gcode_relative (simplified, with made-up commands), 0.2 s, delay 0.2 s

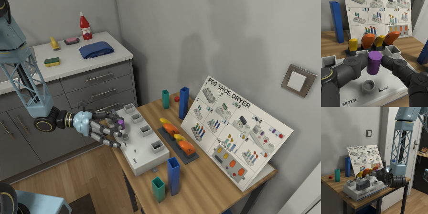R 527 -154 165, 25 -95 -21, -96 -26 5, 19, tips 0 -23 176, 30 95 176, 0 20 178, -30 96 176. Base. Camera -33 -449 753, 75 15 -64, 17 -99 -3

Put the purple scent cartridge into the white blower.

G91 G1 X-0.8 Y-0.4 Z-10.2 A-1.5 B-0.2 C3.1 S3.8
M100 (index) 0.0 1.0 -1.3
